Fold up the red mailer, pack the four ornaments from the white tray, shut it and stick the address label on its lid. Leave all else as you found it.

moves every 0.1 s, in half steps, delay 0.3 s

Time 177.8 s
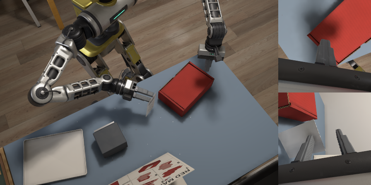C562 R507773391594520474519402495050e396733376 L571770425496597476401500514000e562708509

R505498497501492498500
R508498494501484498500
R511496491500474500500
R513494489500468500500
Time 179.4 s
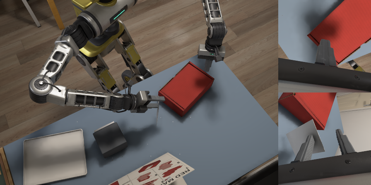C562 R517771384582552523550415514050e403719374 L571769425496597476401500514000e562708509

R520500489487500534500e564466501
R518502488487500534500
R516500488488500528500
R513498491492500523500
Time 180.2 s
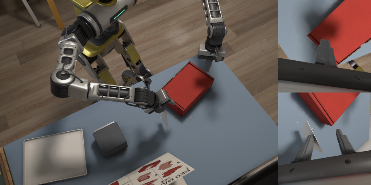C562 R524771379548586519580448530050e428708374 L571770425496597476401500514000e562708509

hold
hold
hold
R500500500500500500460
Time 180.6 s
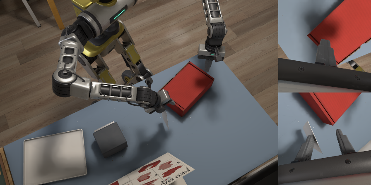C562 R524771379548586518580448531050e428707375 L571769425496597476401500514000e562708509

R500500500500500500460
R500500500500500500460
R500500500500500500483
hold
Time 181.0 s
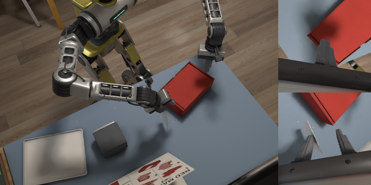C562 R524771379548586518580448531032e428707375 L571769425496597476401500514000e562708509

hold
hold
hold
hold
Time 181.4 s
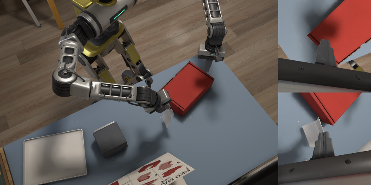C562 R524771379548586518580449531000e428707375 L571769425496597476401500514000e562708509

R500492500502506499500
R500482500503514497500e485498500
R500468500502524492500e477494502
R501458502501532490500e470490502
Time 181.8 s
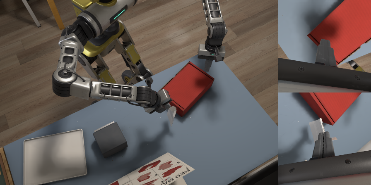C562 R524771379548586518580448531000e428707375 L571769425496597476401500514000e562708509

R502456507501534490500e474488503
R505456512503534490500
R509464521501534490500e491476510
R514474531499534489500e504478509
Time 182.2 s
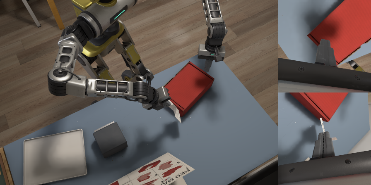C562 R524765379555583511581444517000e423706375 L571769425496597476401500514000e562709509

R517486538499534487500e512480508
R517494542500534485500e522490504
R517502544498532483500e526494503
R517506542496528478500
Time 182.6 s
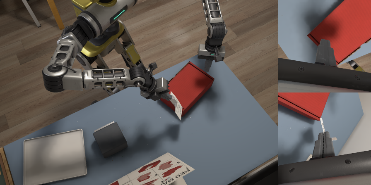C562 R527756384563578494577437494000e422701377 L571770425496597476401500514000e562708509

R518504540493522473500
R517504542490518468500
R517504542488514468500
R519504543488510468500
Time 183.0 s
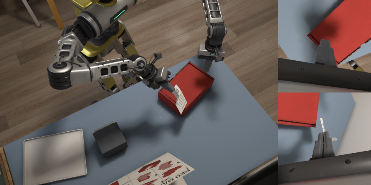C562 R530757392569570480567428481000e427700377 L571770425496597476401500514000e562709509

R519502543488506468500
R519502543486506467500
R517504542487506465500
R517504542487506465500e574544516
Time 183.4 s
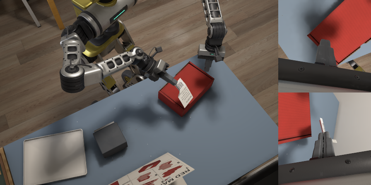C562 R534758403581548466544412482000e440708377 L571769425496597476401500514000e562709509

R516504540486504469500e571538522
R515502535487504473500
R511502526489504480500
R507502519492504485500
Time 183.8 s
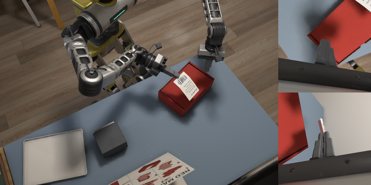C562 R538759412588523459521403490000e455717380 L571769425496597476401500514000e562709509

R504502509
hold
R500500500
hold
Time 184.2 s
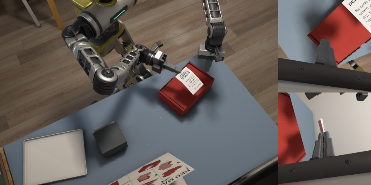C562 R540759417589508456508400496000e463721383 L571769425496597476401500514000e562709509

R499502502
R498512506
R495524509 L498500499
R492540512 L494502492500492500500
R488554513e520536512 L490504485502482501500
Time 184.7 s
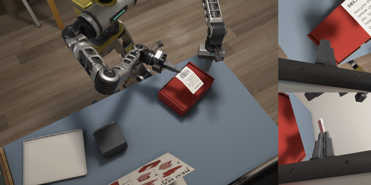C562 R540759417589507456507400497000e464723384 L571769425496597476401500514000e562709509

R489558511e520536512 L483508479502472501500
R490556508501500502500 L478510473502464501500
R494550507503500505500e500540500 L476510473504462501500
R497540503503500505500e492544498 L477508471504462501500
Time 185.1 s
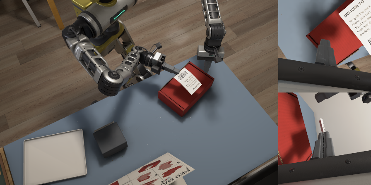C562 R538767420589508456507400497000e467728385 L570770423498597476400500508000e561708507

R498534501502500507500e488534492 L477508471502462501500
R497528503504500507500e496518499 L477510471502462501500
R497520503504500507500 L478510473502462501500
R497516503504500507500 L476510473502462501500
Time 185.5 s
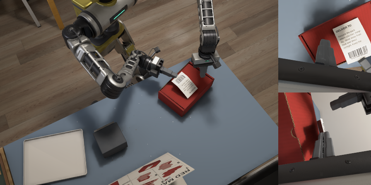C562 R537778421589510456509401495000e467737386 L565772418503598479402499481000e558706500

R498514501504500507500 L478512473502462501500
R498510501503500505500 L476514473502464501500e470500457
R498506501501500502500 L480518476504464501500
L481522478502464501500
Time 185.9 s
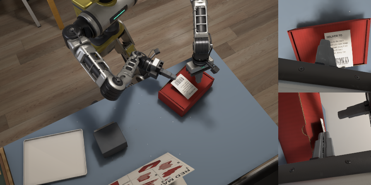C562 R536782422588516456515401493000e467739386 L560774412508598482411499454000e553706492

L485536486502474501500
L490546491500488500500
L497546495500496500500
L499540498
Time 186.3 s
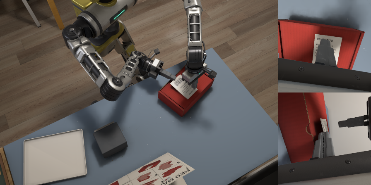C562 R536784422588519456517402491000e467740386 L556778406512598487427500431000e547707484

L501526498
L500514500
hold
hold
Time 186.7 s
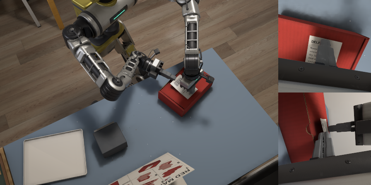C562 R536784422588519457517402491000e467740386 L555787405513598488431500427000e546712480

R500496500499500502510
R497490503
R481490517
R463492527
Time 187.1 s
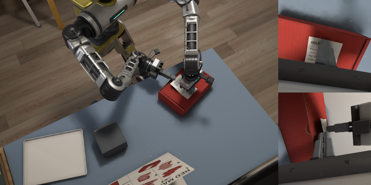C562 R536784422588519456517402491000e466740386 L555788405513598488431500427000e547713480

R455492506
R449488474e449506467
R445484452e411514448
R443484443500500500540e392510447
